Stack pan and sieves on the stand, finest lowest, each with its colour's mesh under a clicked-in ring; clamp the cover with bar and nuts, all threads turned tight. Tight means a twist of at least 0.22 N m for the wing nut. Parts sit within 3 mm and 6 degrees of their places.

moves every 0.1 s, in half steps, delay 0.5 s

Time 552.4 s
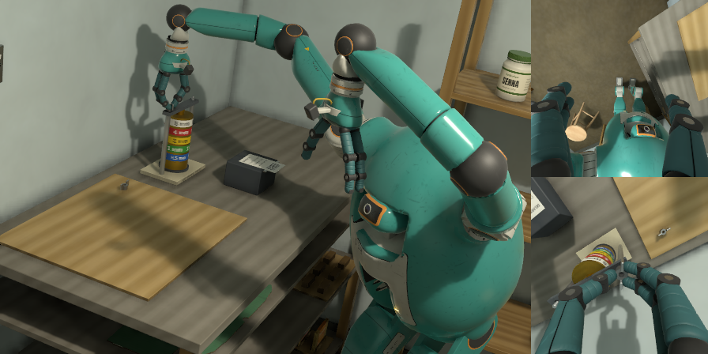C523 R465689796500600498417499444006t500488645i512512646m488510646e539634790 L553645606500600500445500584126t500575645i512426647m488426647e608621570

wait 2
Rt500510496i500491497m500494498
Rt500504498i500496499m500498499
Rt500499500i500501500m500501500
Rt500498500i500502500m500502500
Rt500497500i500503500m500503500
Rt500496500i500504500m500504500
R500502500t500490500i500511500m500513500
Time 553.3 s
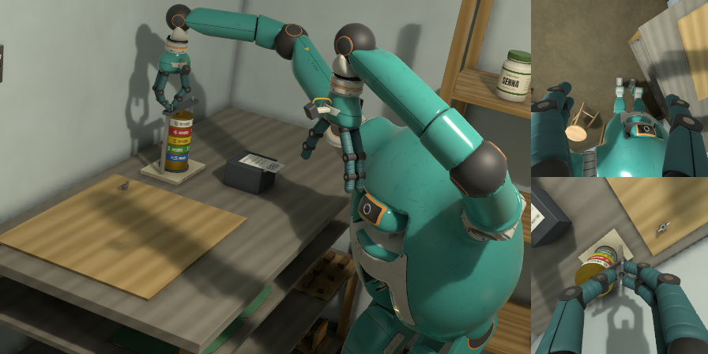C523 R465689796500600498416499446010t500486645i512514646m488511646e539634790 L553645606500600500445500584126t500575645i512426647m488426647e608621570

Rt500486500i500515500m500519500
Ri500511500m500514500
hold
Rm500501500
hold
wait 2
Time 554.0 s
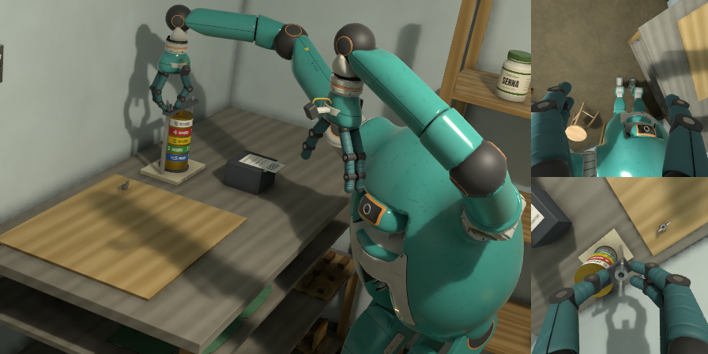C523 R465690796500600498416499446038t500472645i512527646m488528646e539634790 L553645606500600500445500584126t500575645i512426647m488426647e608621570

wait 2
R493494489501500503500
R485490473501500505500
R488494461501496503500
R489498455500492500500
R481500461500492500500
R469502470500492500500
R462502485500492500500
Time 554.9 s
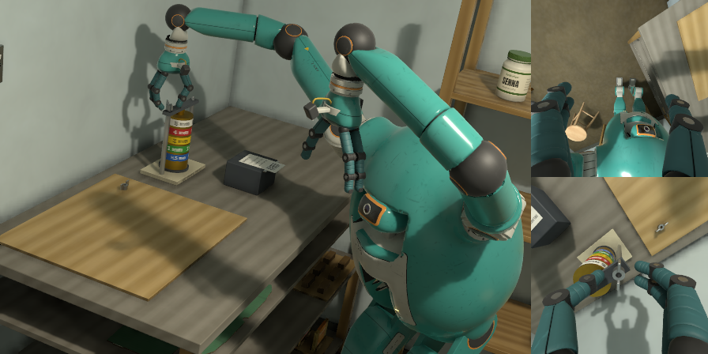C523 R463688793498600499416498446042t500470645i512529646m488529646e538634790 L553645606500600500445500584126t500575645i512426647m488426647e608621570

R461502503500490500500t500503500
R471502523500490500500
R482502536500492500500t500503499
R499500541500492500500
R514500540500492500500t500501500
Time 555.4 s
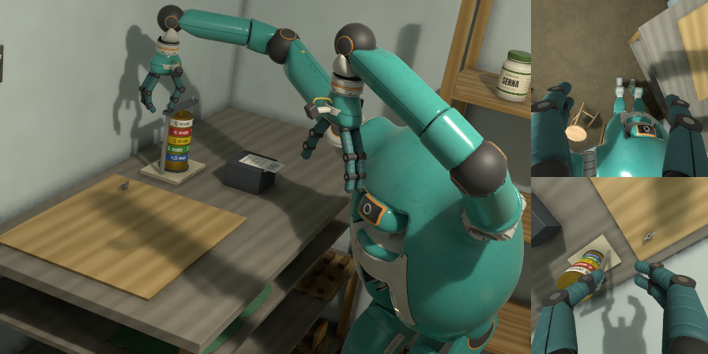C523 R457688785499600499420498440044t500468646i512529646m488529646e532639788 L553645606500600500445500584126t500575645i512426647m488426647e608621570

R527500534502490501500
R536500521502490501500t500498501
R541500501500492500500t500496501
R540500482498492499500t500495501
R529502466498492499500t500495501
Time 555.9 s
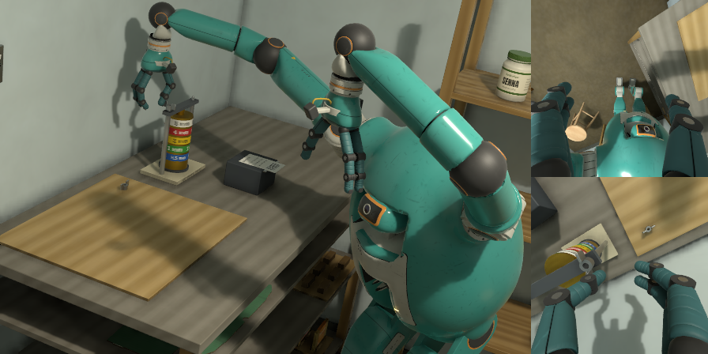C523 R453688792499600499425498434039t500473644i512529646m488529646e527644787 L553645606500600500445500584126t500575645i512426647m488426647e608621570

R516500456500492500500t500496501
R499500453500492500500
R483500458500490500500
R469502470498490499500
R463502488498492499500t500504499
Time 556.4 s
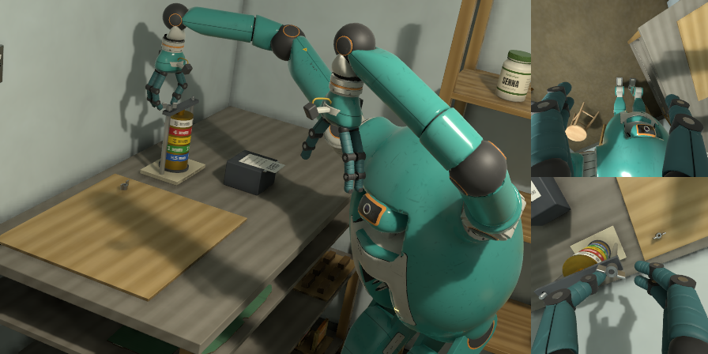C523 R463688792498600499431498428042t500470646i512529646m488529646e539633790 L553645606500600500445500584126t500575645i512426647m488426647e608621570

R463502509500492500500
R469502526500492500500t500505499
R484502537500492500500t500504499
R498502543500490500500
R516500541502490501500
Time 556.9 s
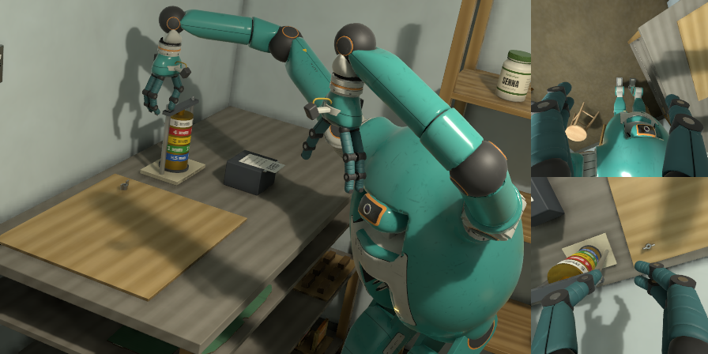C523 R458688783499600499437498422046t500466646i512529646m488529646e533638789 L553645606500600500445500584126t500575645i512426647m488426647e608621570

R528500532502492501500
R537498516500492500500t500497501
R542500499500490500500t500496501
R540500479500490500500t500495501
R532500465498492499500t500495501
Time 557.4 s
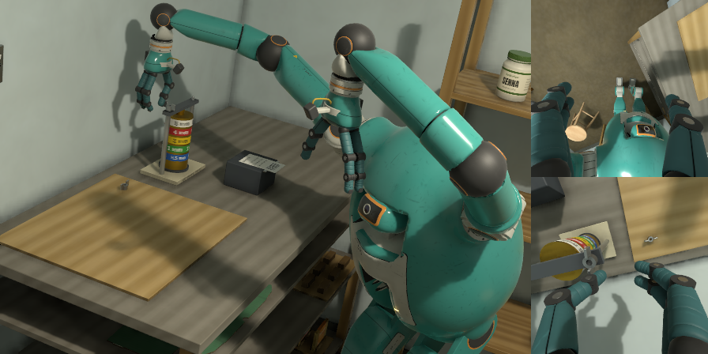C523 R455689792499600498444498417038t500474644i512529646m488529646e530641788 L553645606500600500445500584126t500575645i512426647m488426647e608621570

R514500455498492499500
R498500455500492500500
R481502461500492500500t500502500
R469502473498492499500
R463502493498492499500t500505499
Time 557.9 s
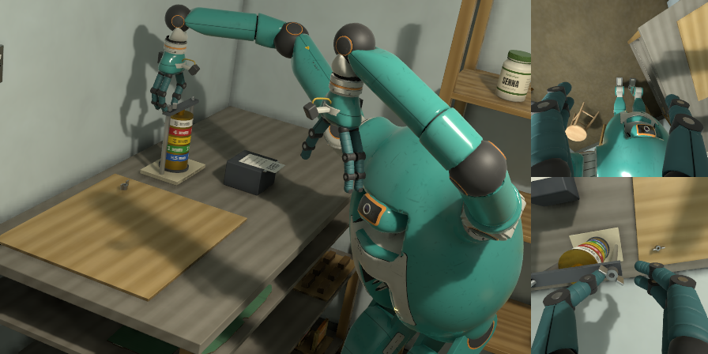C523 R465689790499600499451498413044t500468646i512529646m488529646e540631790 L553645606500600500445500584126t500575645i512426647m488426647e608621570

R462502510500492500500t500505499
R471502527500492500500t500505499
R483502538500490500500
R498500543502490501500
R516500541502490501500
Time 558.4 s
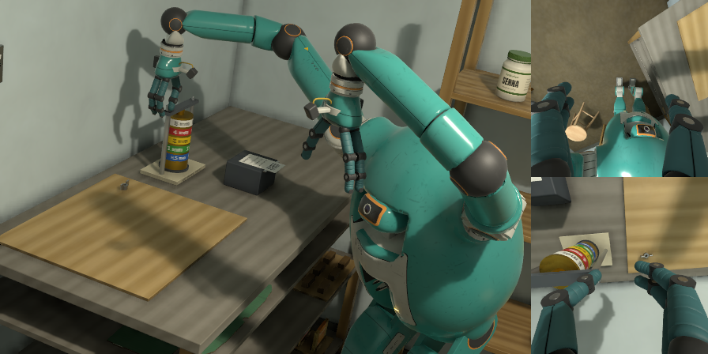C523 R460689782499600498458498409045t500467646i512529646m488529646e535636789 L553645606500600500445500584126t500575645i512426647m488426647e608621570

R530500529500492500500t500497500
R538500515500492500500t500496501
R541500496500492500500t500495501
R540500479500492500500
R530500464500490500500t500497501
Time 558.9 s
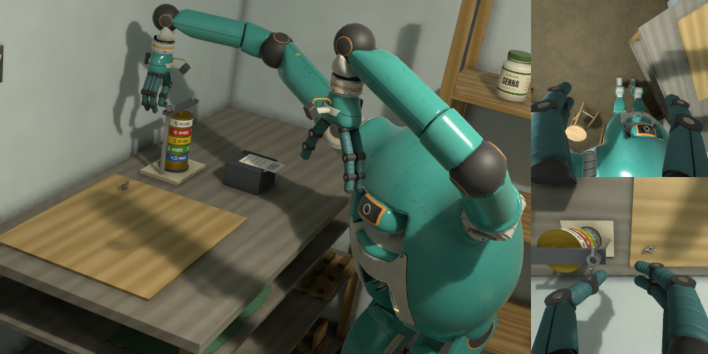C523 R457689791499600498466498406038t500474645i512529646m488529646e532639788 L553645606500600500445500584126t500575645i512426647m488426647e608621570

R516500456498492499500
R498500455498492499500
R481500464500492500500t500503499
R469502478500492500500t500504499
R462502494500492500500t500505499
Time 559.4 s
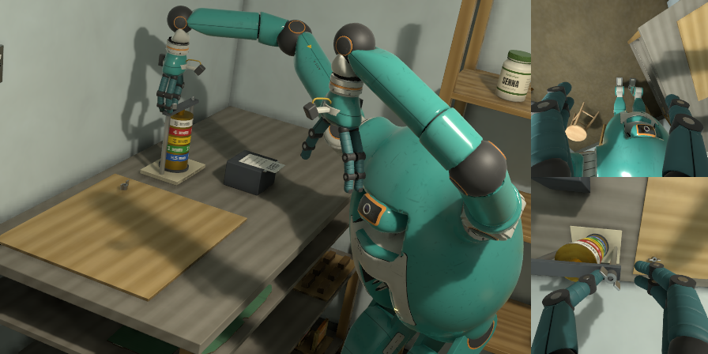C523 R467689789499600499474499404044t500467646i512529646m488529646e542630790 L553645606500600500445500584126t500575645i512426647m488426647e608621570

R463502513500490500500
R468500528500490500500
R483500538500490500500t500501500
R498502543500492500500
R518502540500492500500t500498500
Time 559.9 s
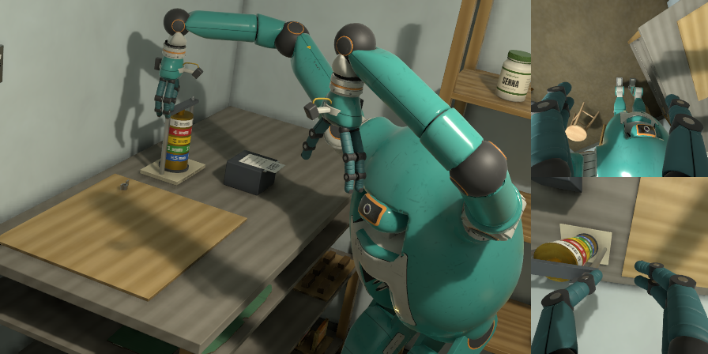C523 R462689782499600499481499402043t500469646i512529646m488529646e537634789 L553645606500600500445500584126t500575645i512426647m488426647e608621570

R531500530500492500500
R540498511500490500500t500496500
R542500494500490500500t500495501
R538500478500492500500
R525500473500494500500
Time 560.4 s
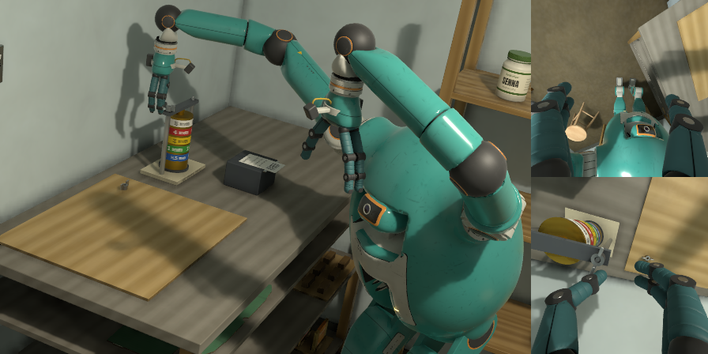C523 R459689791499600498490498401038t500474645i512529646m488529646e534637789 L553645606500600500445500584126t500575645i512426647m488426647e608621570

R496506507499496497500
R472510544t500502500
R474510541t500502499
R490504517
Rt500501500
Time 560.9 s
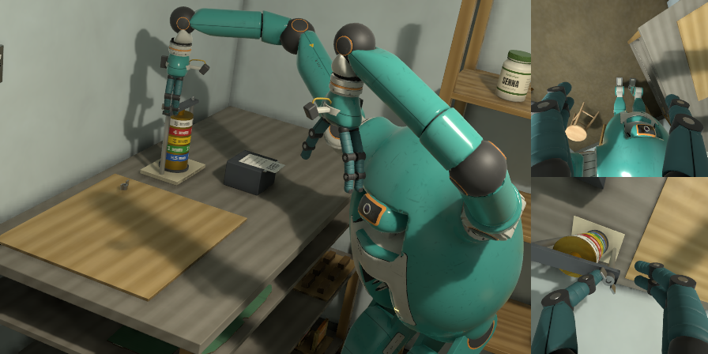C523 R468689789499600499498499400045t500466646i512529646m488529646e543628790 L553645606500600500445500584126t500575645i512426647m488426647e608621570

hold
Rt500503500i500496500m500497500
R502498501t500505500m500496500
R503496499i500495500
R503496499t500505500i500496500m500496500
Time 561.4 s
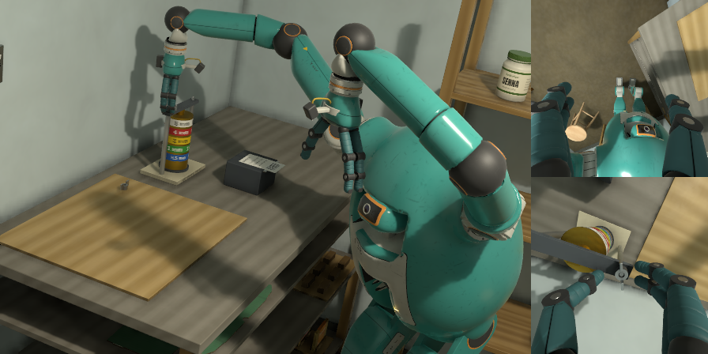C523 R464691796500600498498498400042t500469645i512529646m488529646e538633790 L553645606500600500445500584126t500575645i512426647m488426647e608621570

Rt500505500i500496500m500496500
Rt500505500i500496500
Rt500505500i500496500m500496500
Rt500505500i500496500
Rt500505500i500496500m500496500
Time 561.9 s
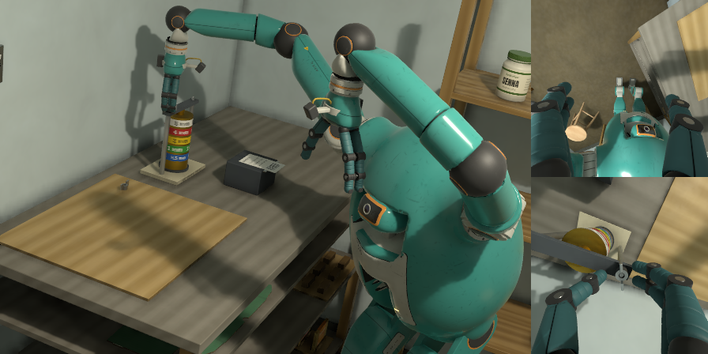C523 R465690796500600498498498400033t500474645i512524646m488525646e539633790 L553645606500600500445500584126t500575645i512426647m488426647e608621570

Rt500504500i500496500
Rt500504500i500496500m500496500
Rt500504500i500496500
Rt500504500i500496500m500496500
Rt500505500i500496500
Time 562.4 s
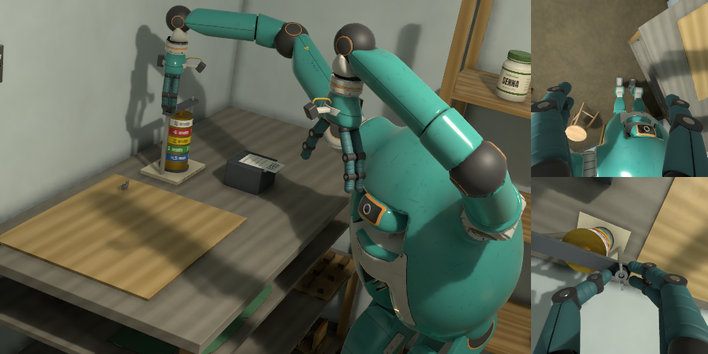C523 R465690796500600498498498400020t500482645i512519646m488520646e539632790 L553645606500600500445500584126t500575645i512426647m488426647e608621570

Rt500499500i500496500m500496500
R501500498502506501500i500495500m500501500
R501500498502544501500i500495500
R502500501500584500500i500495500
R502500501500602500500i500494500
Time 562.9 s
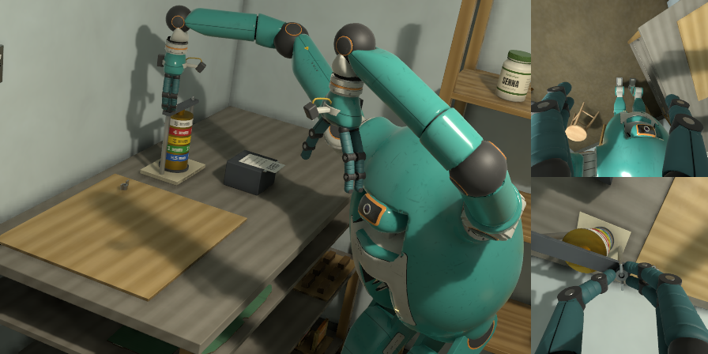C523 R465690796500600498498498400011t500487646i512513646m488516646e539632790 L553645606500600500445500584126t500575645i512426647m488426647e608621570

R500500500500606500500t500504499i500497499m500498500
R500500500500594500500t500510496i500493496m500491497
R499500502500580500500t500516493i500490494m500486495
R500500504502570501500t500516492i500489494m500485494
R498498503502566501500t500515493i500492496
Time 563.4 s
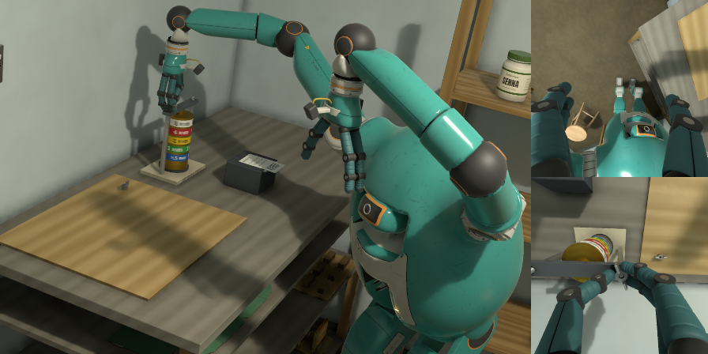C523 R465690795500600498449499414011t500485646i512508647m488518647e539631789 L553645606500600500445500584126t500575645i512426647m488426647e608621570

R500498504502562501500m500485495
R500498504500560500500i500493497m500484494
R500498504500562500500
R499498506500562500500
R500498507502562501500
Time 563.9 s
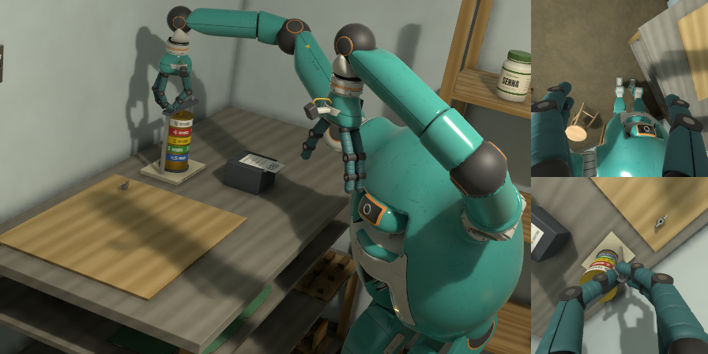C523 R465690794500600498404499471004t500489644i512504645m488517646e540629788 L553645606500600500445500584126t500575645i512426647m488426647e608621570

R501500505503562499500i500496498m500483493
R503500506503562499500e497488489
R503500506501560498500
R503500506501546498500t500513494i500497499m500483494
R505500507500532500500
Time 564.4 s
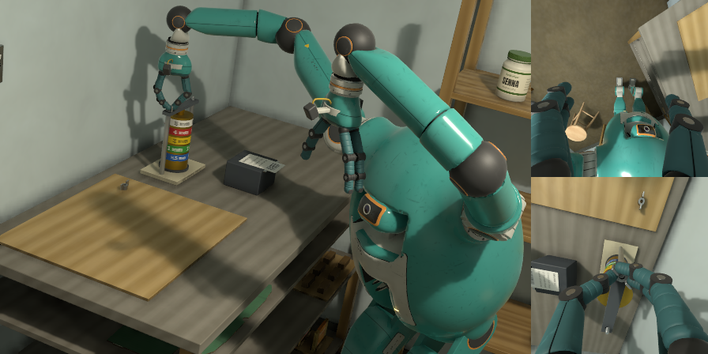C523 R465690794499600498404500527004t500489644i512502644m488518647e539628787 L553645606500600500445500584126t500575645i512426647m488426647e608621570

R505500507500524500500
R502500501501494498500i500499500m500482493
hold
Rm500479492
hold
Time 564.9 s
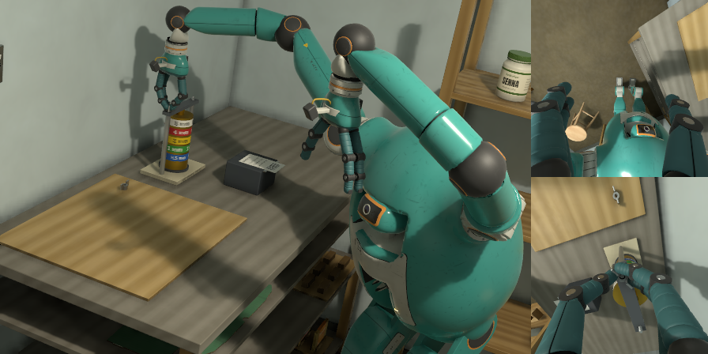C523 R464690794499600498424501565004t500489644i512501644m488520647e539626785 L553645606500600500445500584126t500575645i512426647m488426647e608621570

hold
R502500504500486500500t500508497m500487496
R502500504500470500500t500501500i500499500m500498500
R501498503501464498500t500499500i500501500m500502500
R501496503501464498500t500498500i500502500m500504500
R501488503500468500500t500497500i500503500m500505500
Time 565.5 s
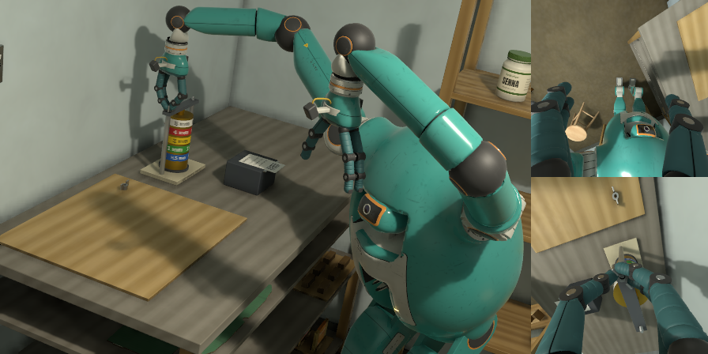C523 R464690794500600498422501563004t500490644i512502645m488519647e539627785 L553645606500600500445500584126t500575645i512426647m488426647e608621570

R502476501500478500500t500493500i500509500m500507500
R501468498500488500500t500488501i500520500m500509500
R501468498m500505500
R500480500i500512501m500500499
Rt500497500
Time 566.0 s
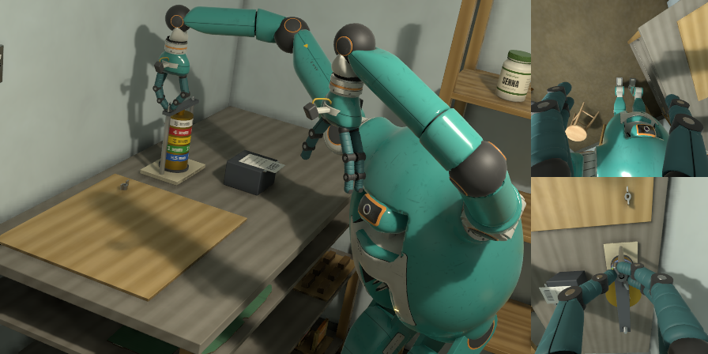C523 R464689794500600498407501538009t500487645i512506646m488521647e539628786 L553645606500600500445500584126t500575645i512426647m488426647e608621570

R500500500m500497500
hold
R498500499
R493502489
R482504476
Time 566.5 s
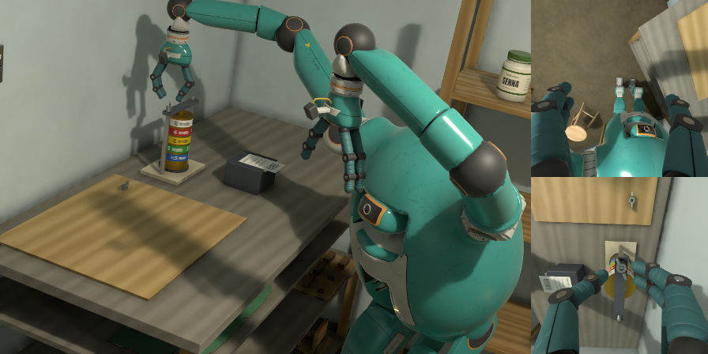C523 R465683794500600498405501533033t500475645i512525647m488525647e539628786 L553645606500600500445500584126t500575645i512426647m488426647e608621570

R465508452
R453518436502502501500
R451540433
R453560436500502500500
R460578445500502500500e453600501
R466588455502502501500e470564492
R472592461503502502500e475554491
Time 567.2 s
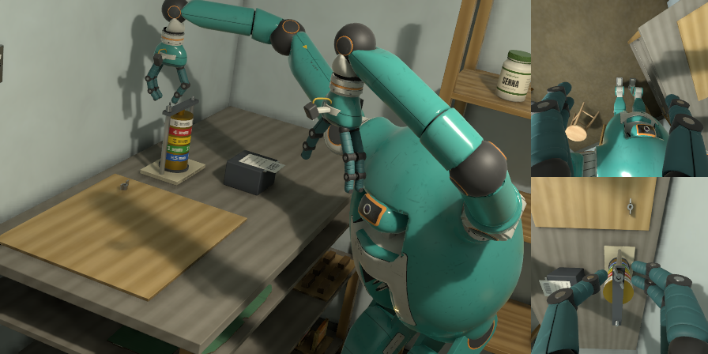C523 R459684786500600498405501533033t500475645i512525647m488524647e532634785 L553645606500600500445500584126t500575645i512426647m488426647e608621570

R475594463e478558490
R478590469501500503500e482552492
R482586476
R490576485
R493558492502502501500
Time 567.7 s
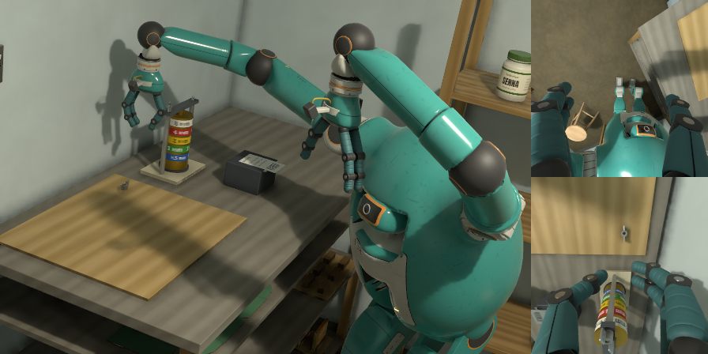C523 R449703772500600500406500535033t500475645i512525647m488524647e521657785 L553645606500600500445500584126t500575645i512426647m488426647e608621570

R498542496
R498526499
R500512500
R502504501
hold
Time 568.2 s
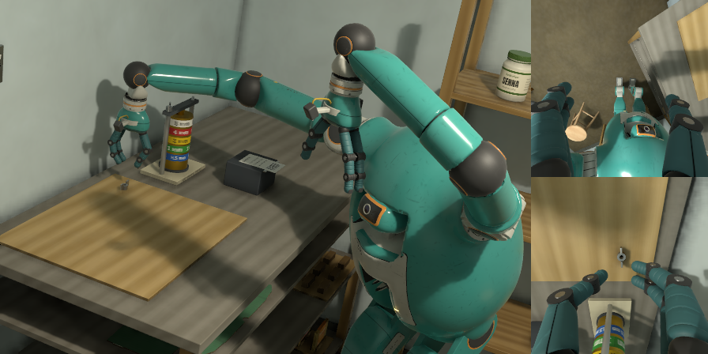C523 R444725765499600500407499535033t500475645i512525647m488524647e517669782 L553645606500600500445500584126t500575645i512426647m488426647e608621570

hold
hold
hold
R498508499t500501500i500499500m500498500
R498520499t500505499i500496499m500495499
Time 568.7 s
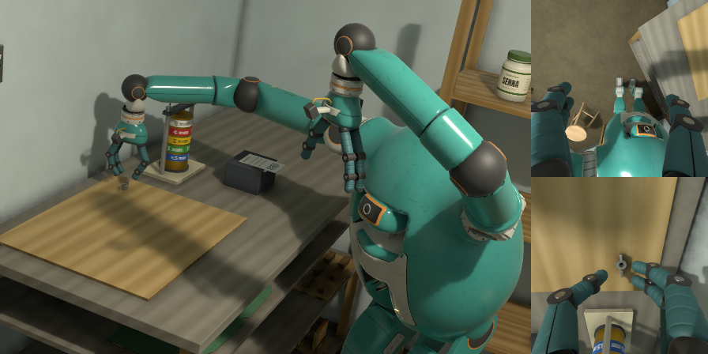C523 R444730765499600501407499536033t500475645i512525647m488524647e517671782 L553645606500600500445500584126t500575645i512426647m488426647e608621570

R498532499t500503500i500497500m500496500
R500536500t500504499i500497499m500496499
R500528500500498500500t500510497i500492498m500492498
R500518500t500502500i500499500m500498500
Rt500506499i500495500m500495499
Rt500495502i500502501m500504501
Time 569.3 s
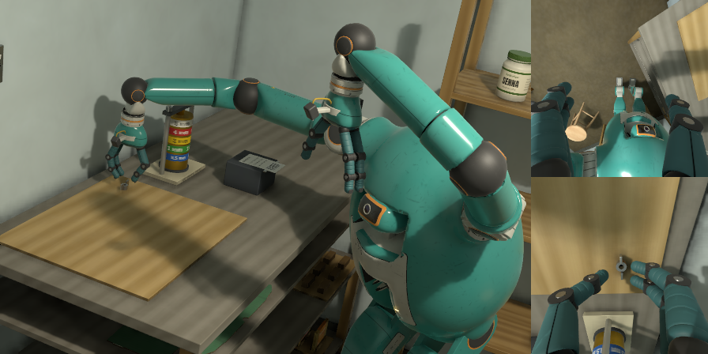C523 R443734764499600501407499536027t500478645i512522646m488521646e517673782 L553645606500600500445500584126t500575645i512426647m488426647e608621570

hold
Rm500504501
Rt500503501i500497501m500497501
hold
Rt500505500i500496500m500495500
